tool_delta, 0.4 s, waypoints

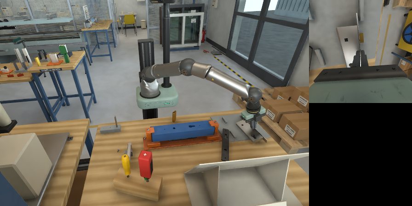R 536 667 755, 28 96 5, 94 -29 20, 3. Base. Camera 716, -2 54 84, 100 4 0

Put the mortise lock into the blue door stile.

R510493445503503490498 B500500500
